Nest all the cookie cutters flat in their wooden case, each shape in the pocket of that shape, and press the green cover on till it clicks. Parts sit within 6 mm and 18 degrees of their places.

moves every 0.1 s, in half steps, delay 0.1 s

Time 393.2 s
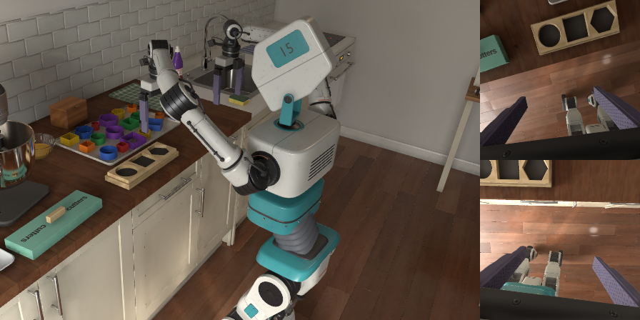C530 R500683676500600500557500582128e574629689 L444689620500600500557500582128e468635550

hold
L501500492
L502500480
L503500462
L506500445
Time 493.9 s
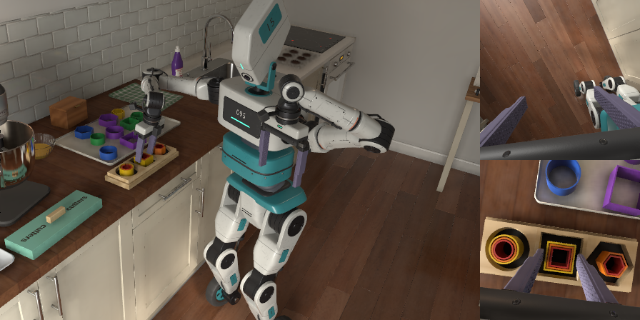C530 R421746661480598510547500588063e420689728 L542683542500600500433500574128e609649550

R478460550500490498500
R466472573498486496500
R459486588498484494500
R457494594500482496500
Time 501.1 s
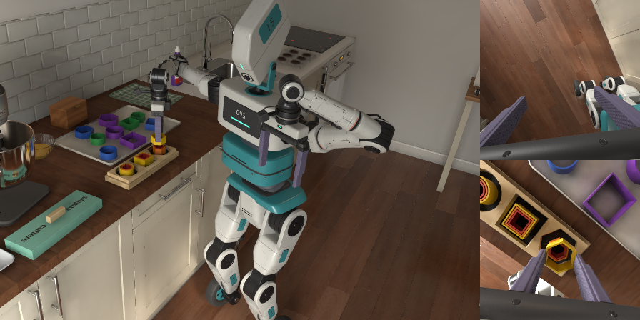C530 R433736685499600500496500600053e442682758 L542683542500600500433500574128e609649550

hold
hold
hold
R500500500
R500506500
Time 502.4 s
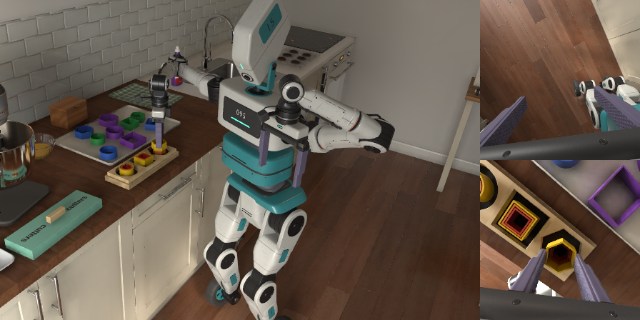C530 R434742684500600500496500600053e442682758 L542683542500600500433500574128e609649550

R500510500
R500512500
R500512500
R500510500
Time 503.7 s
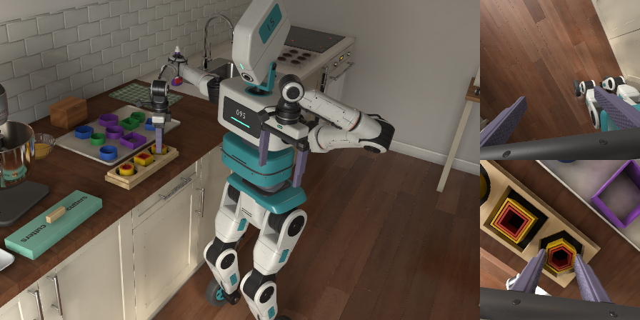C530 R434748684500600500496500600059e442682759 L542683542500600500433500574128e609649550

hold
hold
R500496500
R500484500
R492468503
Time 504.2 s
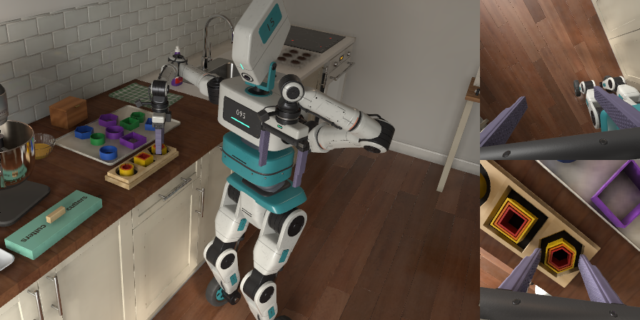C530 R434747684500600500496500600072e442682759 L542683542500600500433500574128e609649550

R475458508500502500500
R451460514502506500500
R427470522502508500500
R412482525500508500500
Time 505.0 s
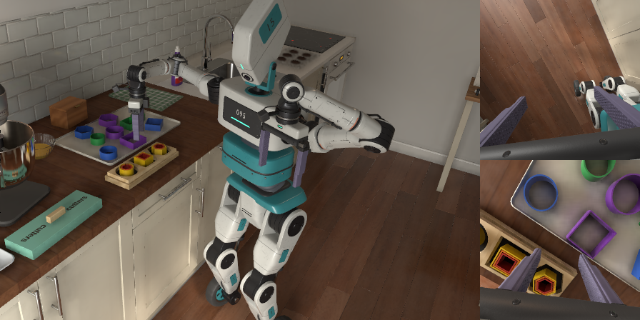C530 R408737692501600500504500600072e441682758 L542683542500600500433500574128e609649550

R404500528502510502500
R404502528502510502500
R404502528500508502500
R404506528500508504500
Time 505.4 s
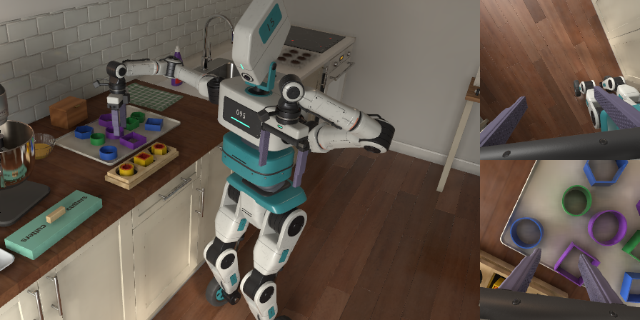C530 R388737698501600500512500599072e436683753 L542683542500600500433500574128e609649550

R406512525502508504500
R417520521502508502500
R439528515
R461530511500504504500
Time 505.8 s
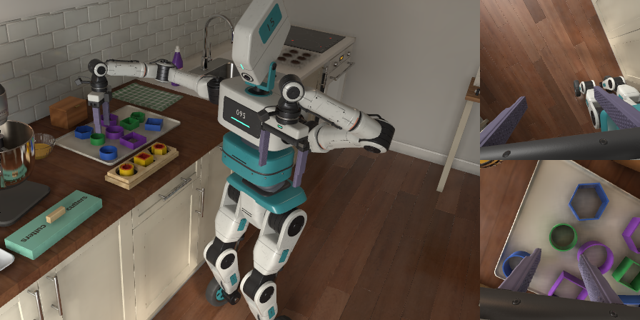C530 R368739703502600500518500598072e429686744 L542683542500600500433500574128e609649550

R480526506
R494516500
hold
hold
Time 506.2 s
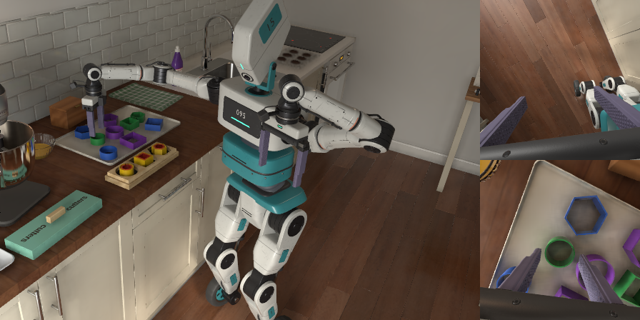C530 R363745705501600500520500598072e427687742 L542683542500600500433500574128e609649550

R500500500
hold
R500504500
R500512500
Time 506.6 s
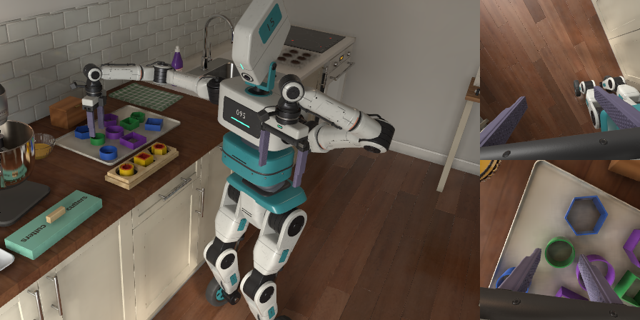C530 R363745705500600500520500598072e427687743 L542683542500600500433500574128e609649550

R500522500
R502530500
R502530500
R500522500
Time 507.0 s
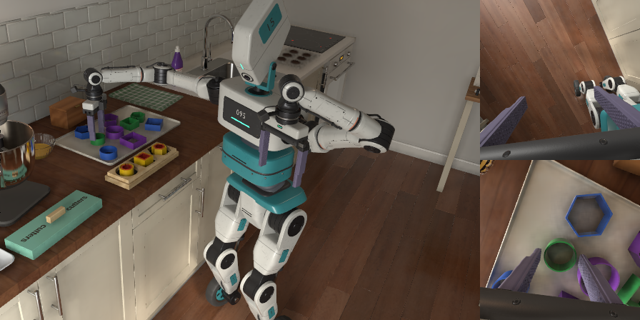C530 R363750705500600500520500598072e428688743 L542683542500600500433500574128e609649550

R500512500
R500504500
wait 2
R500500500500500500484
hold
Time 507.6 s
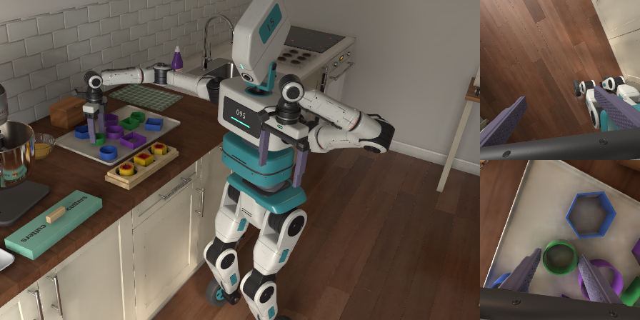C530 R363752705500600500520500598072e428688743 L542683542500600500433500574128e609649550

hold
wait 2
R500500500500500500492
R500494500
R500482500
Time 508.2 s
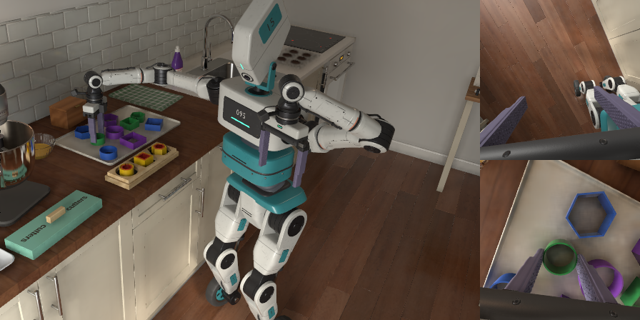C530 R363752705500600500520500598061e428688743 L542683542500600500433500574128e609649550

R500464500
R502444498
R513434483502502500500
R529436460502506500500
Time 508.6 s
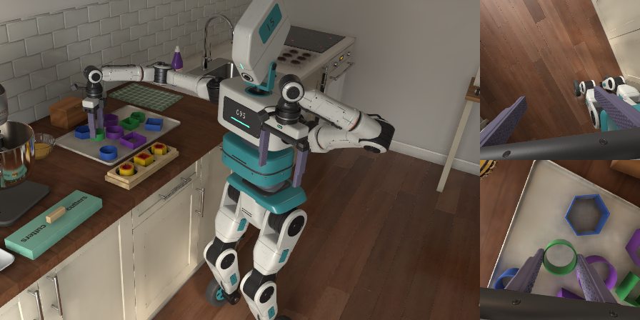C530 R363745705500600500520500598061e428687743 L542683542500600500433500574128e609649550

R541448439500508500500
R550468426500510498500
R556486419500510498500
R558498417500510498500
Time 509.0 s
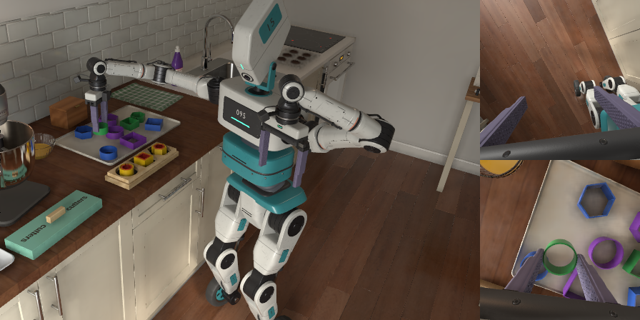C530 R372734693499600500526500597061e426686741 L542683542500600500433500574128e609649550

R558500417498510498500
R558500417498510498500e484502471
R558500417498510498500e483502467
R558500417500512498500e481504459
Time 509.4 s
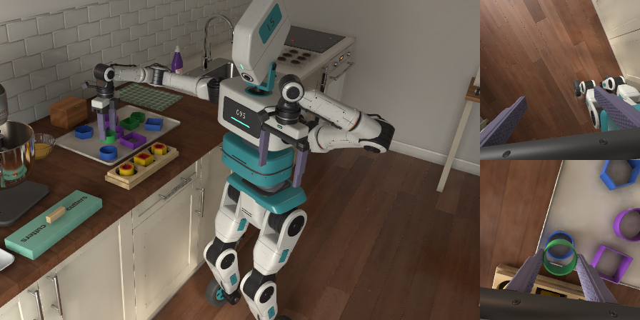C530 R384733675500600500533500594061e423687735 L542683542500600500433500574128e609649550

R558500417500512498500
R558500417500510500500
R558502419498510500500
R556504419498510500500e483500441
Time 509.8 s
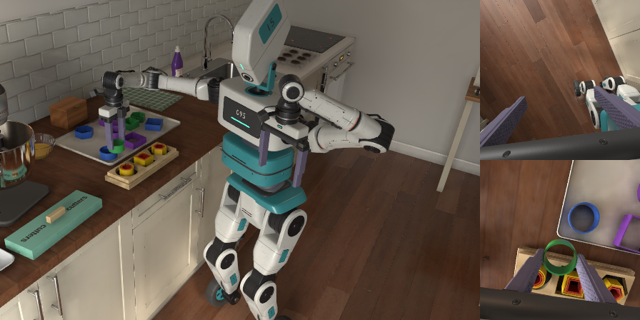C530 R397733656500600501541499591061e418688724 L542683542500600500433500574128e609649550

R550508426500508498500e485488443
R540516443
R525520464498502500500
R513520483498502500500
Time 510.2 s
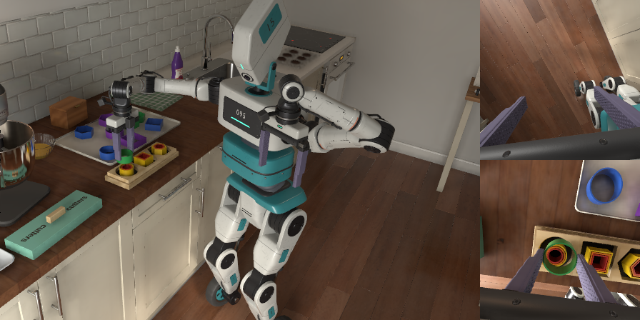C530 R407735641500600501546499589061e415688712 L542683542500600500433500574128e609649550

R504514496
hold
hold
hold
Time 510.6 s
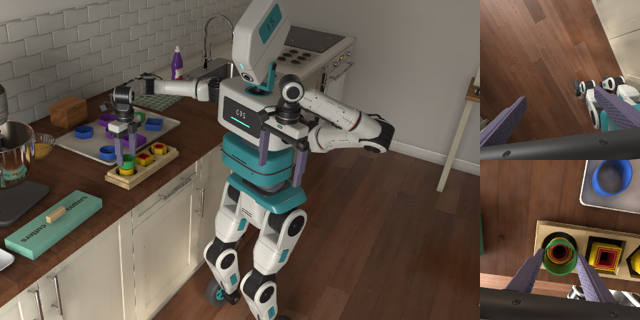C530 R409738639500600500547500588061e415689711 L542683542500600500433500574128e609649550

R500502500
R498506498
R498510498
R500512500
R500512500
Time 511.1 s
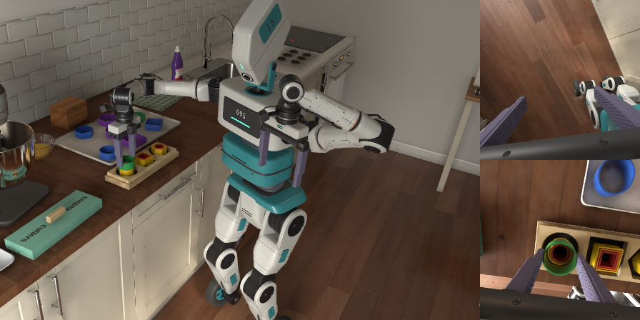C530 R409740638500600500547500588061e415690711 L542683542500600500433500574128e609649550

R500512500
R500512500
R500510500
R500510500
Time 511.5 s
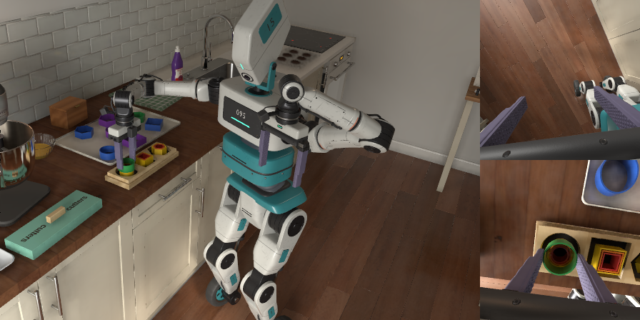C530 R409742638500600500547500588061e415691711 L542683542500600500433500574128e609649550

R500512500
R500512502
R500512502
R500512500
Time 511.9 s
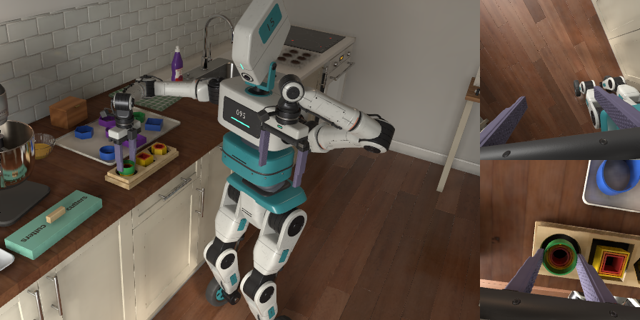C530 R409745638500600500547500588061e415692712 L542683542500600500433500574128e609649550

R500510498
R500510500
R500510500
R500508500
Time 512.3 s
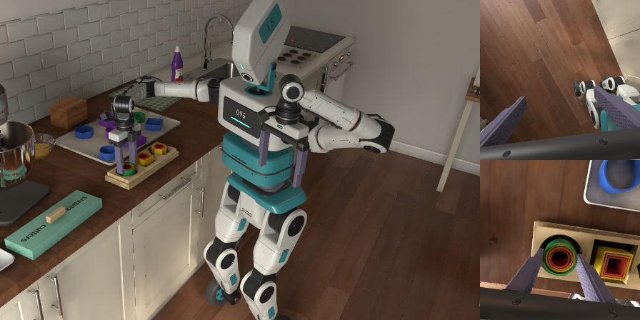C530 R409747638500600500547500588061e416692712 L542683542500600500433500574128e609649550

hold
hold
R500500500500500500510
hold
hold
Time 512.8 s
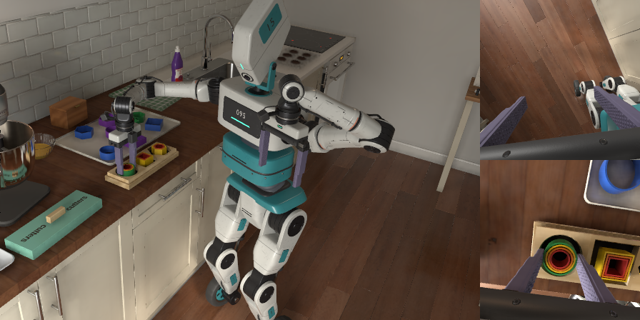C530 R409748638500600500547500588062e416693712 L542683542500600500433500574128e609649550

hold
R500496500
R500484500
R498470506500498500500
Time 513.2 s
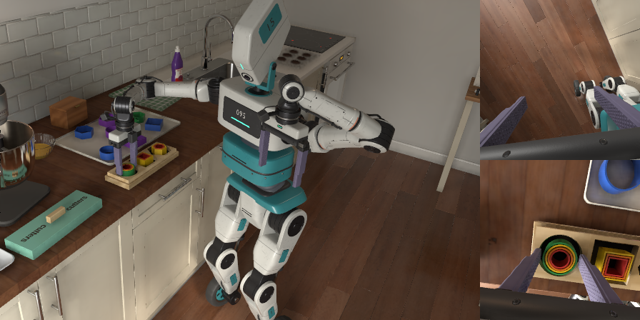C530 R409747638500600500547500588071e416693712 L542683542500600500433500574128e609649550

R496460522500492500500
R491458543500484500500
R487468567500476500500
R485480583500470500500
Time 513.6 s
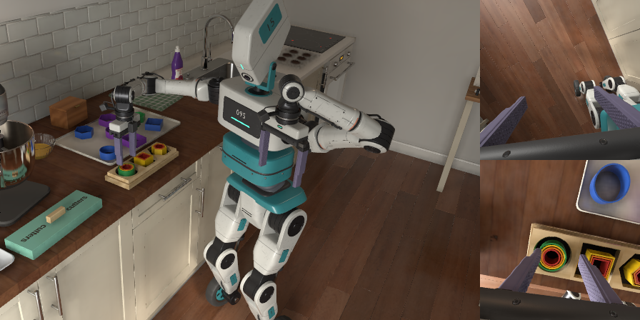C530 R408739645500600500539500592071e416690716 L542683542500600500433500574128e609649550

R483490590500466500500
R483498590502466498500
R485500587502466498500
R485500583502466500500
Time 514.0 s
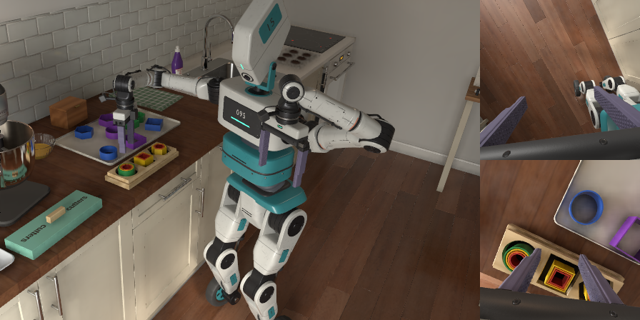C530 R404737664500600500515500599071e422688733 L542683542500600500433500574128e609649550

R486500581500466500500
R484500581500466500500
R484500581502466500500
R486500577502464500500
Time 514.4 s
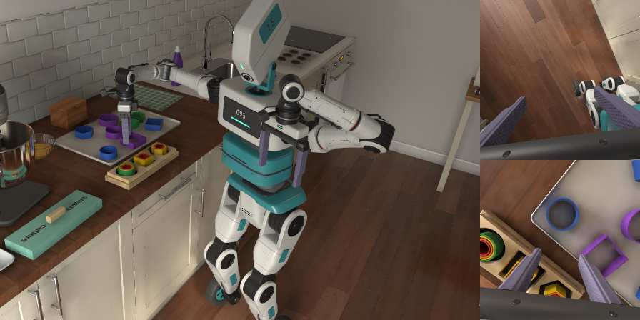C530 R401737683500600499489501599071e431685748 L542683542500600500433500574128e609649550

R486500577500464500500
R484500579500466500500
R484500579502466500500
R484500579502466500500e541492533
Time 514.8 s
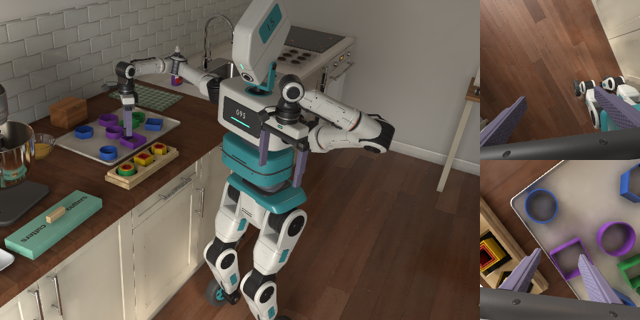C530 R398737700500600499463501593071e441681758 L542683542500600500433500574128e609649550

R484500579500466502500e543496531
R484500581500466502500
R485500583502464500500
R485500585502464500500
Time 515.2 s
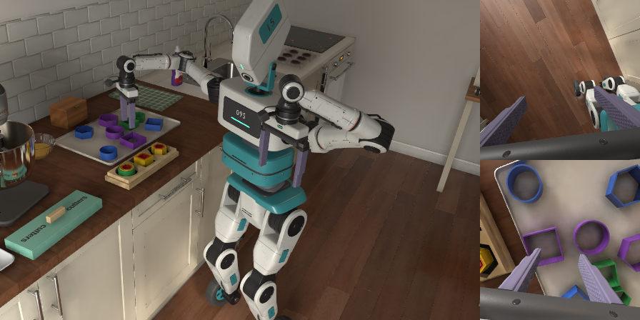C530 R394737718500600499440500580071e451679765 L542683542500600500433500574128e609649550

R483502588500466500500
R483504590500468500500
R483510588502468502500
R486518579502472502500
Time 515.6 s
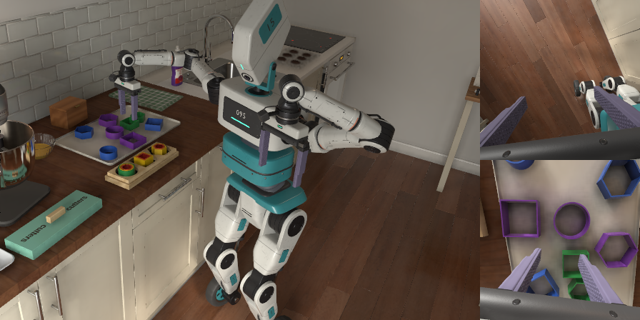C530 R391738737501600499422501562071e458677768 L542683542500600500433500574128e609649550

R491528559502480500500
R493530537502488500500
R495524516
R498514506
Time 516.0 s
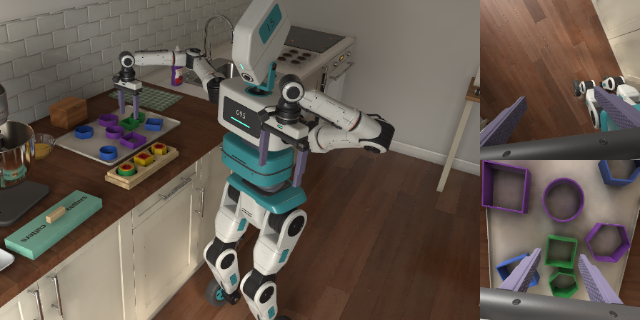C530 R389744748501600500414501551071e460676770 L542683542500600500433500574128e609649550

R500506500500500502500
hold
hold
hold
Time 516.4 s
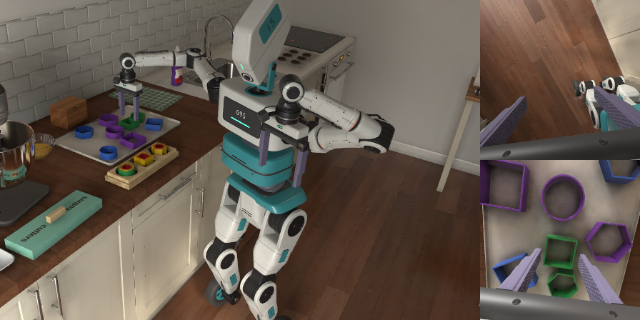C530 R389745748500600500414500551071e461676770 L542683542500600500433500574128e609649550

R500508500
R500518500e498508500
R500528500
R498532498
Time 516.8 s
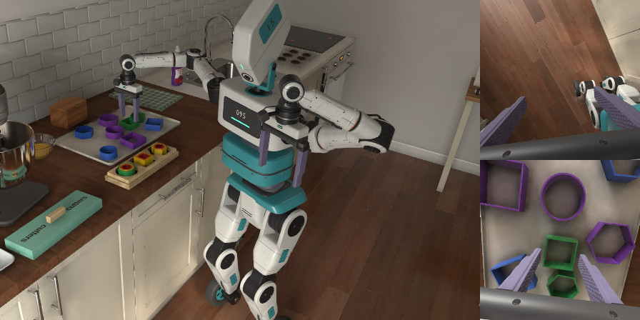C530 R389747748500600500414500551071e461677770 L542683542500600500433500574128e609649550

R500526500
R500516500
R500506500
hold
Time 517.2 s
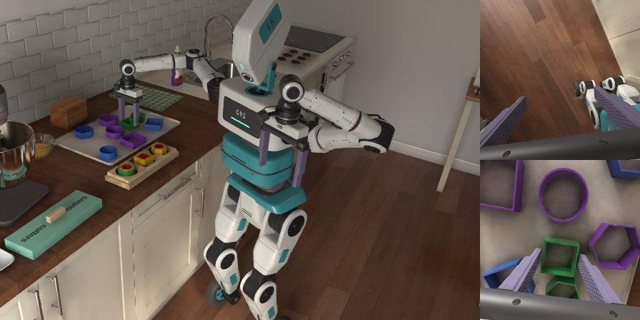C530 R389752748500600500414500551071e460677770 L542683542500600500433500574128e609649550

hold
R500500500500500500484
hold
hold
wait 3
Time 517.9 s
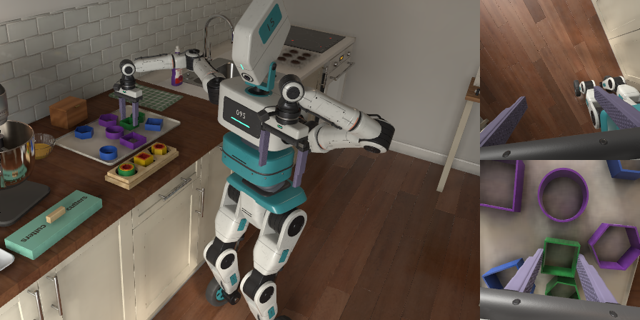C530 R389752748500600500414500551062e460677770 L542683542500600500433500574128e609649550

R500494500
R500482500500500500491
R502464500500502500500
R502446498500504500500
R505438486500512500500
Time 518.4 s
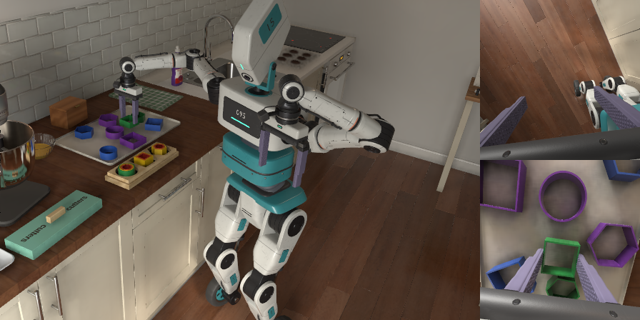C530 R389748748500600500414500552062e461677770 L542683542500600500433500574128e609649550

R513438463500522500500
R522450444500530498500
R525468434500534498500
R526484428500534498500e488506495
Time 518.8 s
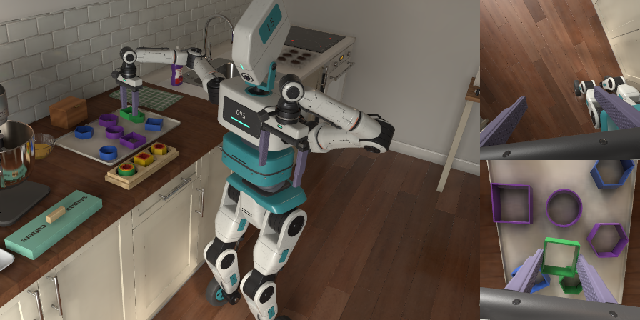C530 R391735741500600500423499564062e461676770 L542683542500600500433500574128e609649550

R526494428500534500500e483510493
R525498430498536500500
R525500432498536498500
R525500434498534498500
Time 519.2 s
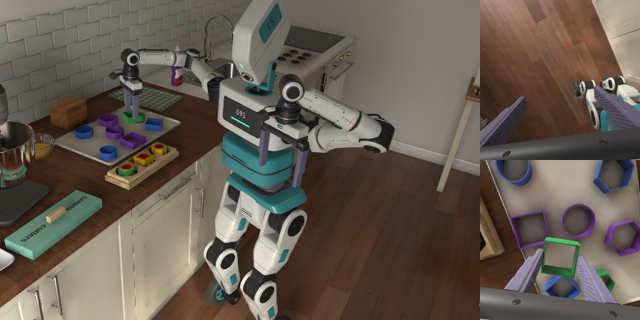C530 R397733725499600501443499582062e458677769 L542683542500600500433500574128e609649550

R525500434498534500500
R525500436498534500500
R525500436500536498500
R525500436500536498500
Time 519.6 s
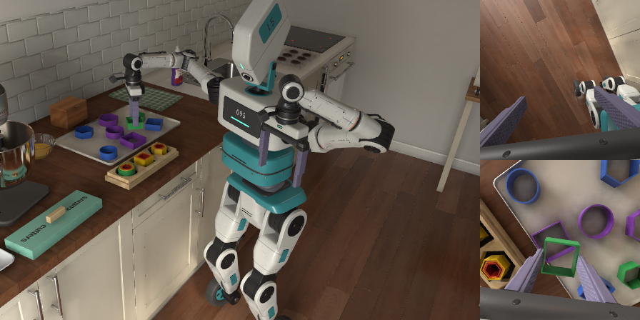C530 R402733711499600500466500594062e453678766 L542683542500600500433500574128e609649550

R523500436500534500500
R523500436498534500500
R525500434498534500500
R525500432500536500500
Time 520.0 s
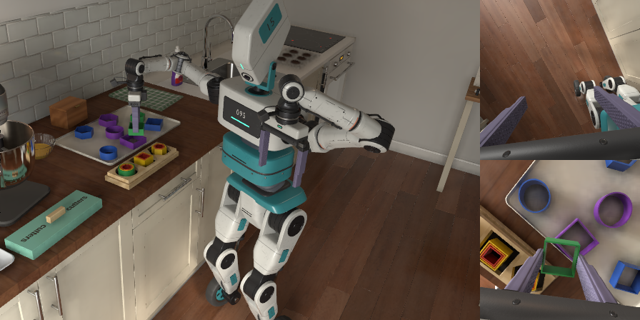C530 R408733697500600500492500600062e445680761 L542683542500600500433500574128e609649550

R525500432500536500500
R527500430498534498500
R526500428498534498500
R528502426500534500500
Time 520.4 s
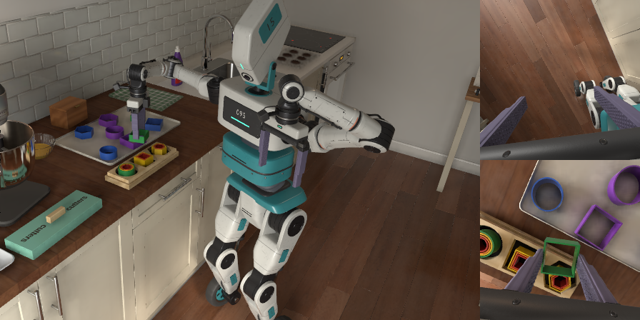C530 R413733682500600500519500598062e435683752 L542683542500600500433500574128e609649550

R528504426500534500500
R527510432498528500500
R520518446498520500500e474506456
R513520465498512500500
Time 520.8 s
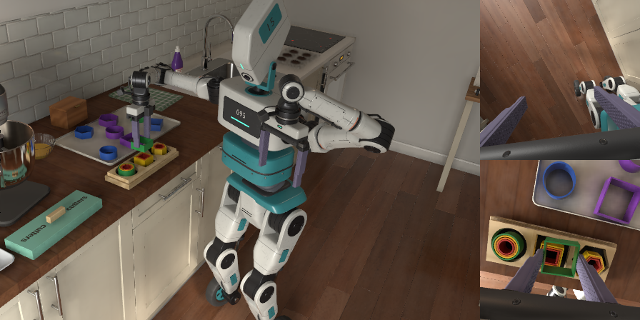C530 R419734666500600501542500591062e425687738 L542683542500600500433500574128e609649550

R507516483498506500500
R502512496
R500506500
hold
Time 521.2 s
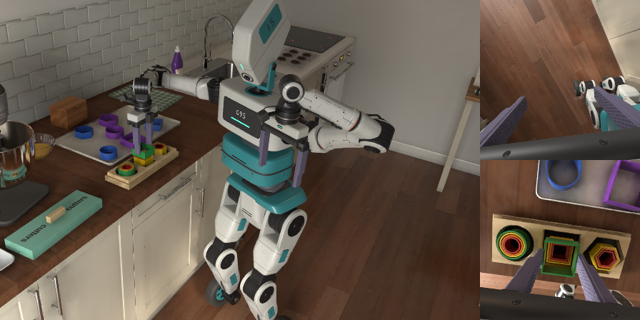C530 R421738661500600500547500588062e423688734 L542683542500600500433500574128e609649550

hold
hold
R500504500
R498510500
R498512500
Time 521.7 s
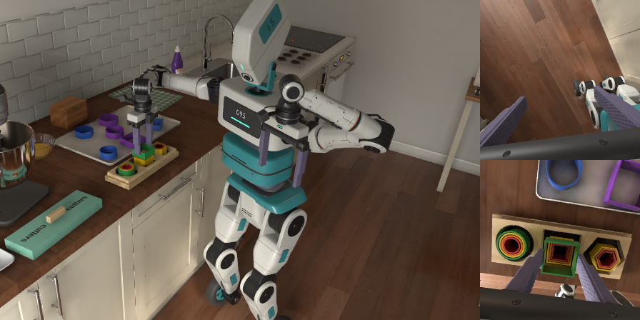C530 R421738661500600500547500588062e423688735 L542683542500600500433500574128e609649550

R500512500
R500510500
R500510500
R500512500
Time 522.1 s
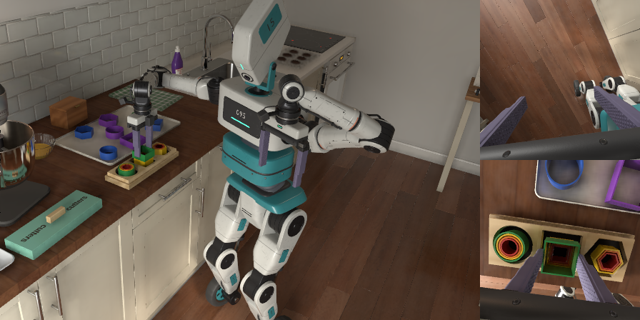C530 R421741661500600500547500588062e423689735 L542683542500600500433500574128e609649550

R500512500
R500510500
R500510500
R500512500
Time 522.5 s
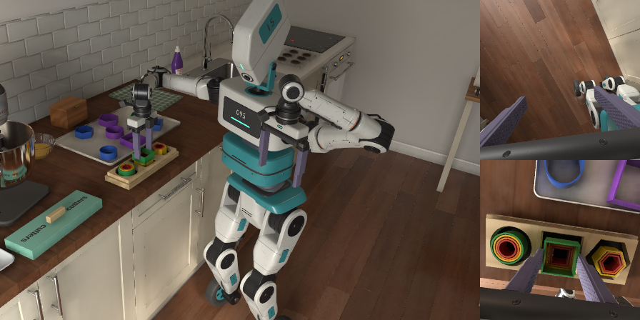C530 R421744661500600500547500588062e423689735 L542683542500600500433500574128e609649550

R500512500
R500512500
R500510500
R500510500
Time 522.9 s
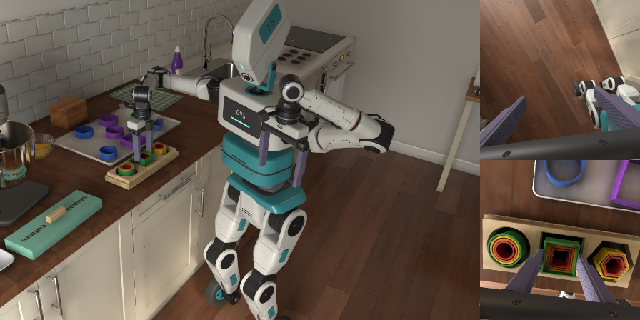C530 R421746661500600500547500588062e423690736 L542683542500600500433500574128e609649550

R500508500
hold
R500502500
hold
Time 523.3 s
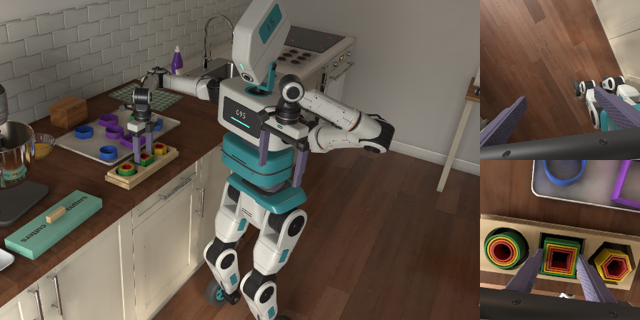C530 R421748661500600500547500588062e424690736 L542683542500600500433500574128e609649550

hold
R500500500500500500510
hold
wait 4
R500494500
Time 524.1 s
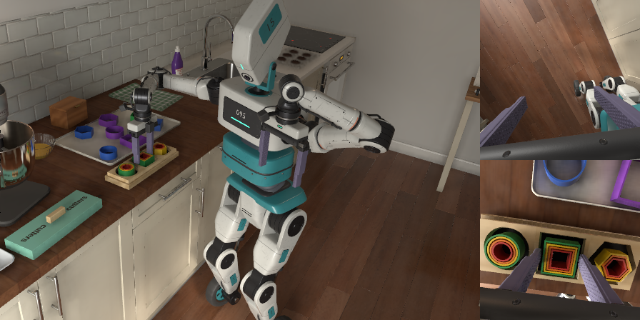C530 R421748661500600500547500588072e424690736 L542683542500600500433500574128e609649550

R500480500
R499466510
R493456533
R485458559500502500500
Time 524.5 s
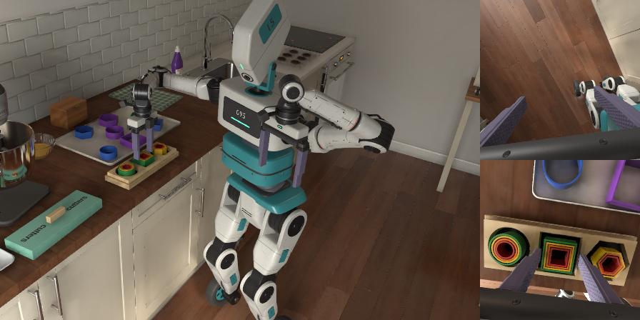C530 R420743663500600500547500588072e424689736 L542683542500600500433500574128e609649550

R479472586
R474486602500504498500
R474494608502504498500
R472498609502504500500
